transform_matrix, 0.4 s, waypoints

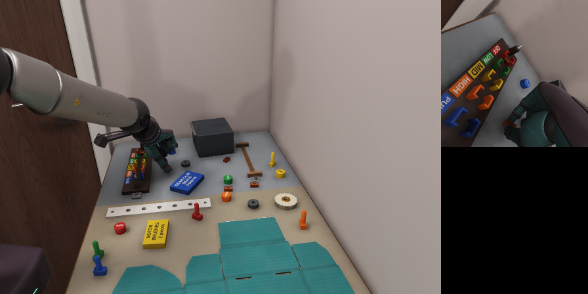R 308 475 23, 30 11 -95, -30 95 1, 0, tips 15 36 124, 16 56 126, 7 44 67, -10 42 59, -22 40 54. Base. Camera 605 -289 483, -16 88 -45, 99 17 -3
matrix: -0.906 -0.298 0.300 0.308 -0.278 0.955 0.106 0.475 -0.318 0.013 -0.948 0.023; gripper: 0.000; thumb: 0.015 0.036 0.124; index: 0.016 0.056 0.126; middle: 0.007 0.044 0.067; ring: -0.010 0.042 0.059; little: -0.022 0.040 0.054
base: 0.000 0.000 0.000

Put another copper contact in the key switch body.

matrix: -0.902 -0.299 0.311 0.308 -0.277 0.954 0.112 0.475 -0.330 0.015 -0.944 0.019; thumb: 0.016 0.041 0.122; index: 0.017 0.051 0.124; little: -0.021 0.040 0.053
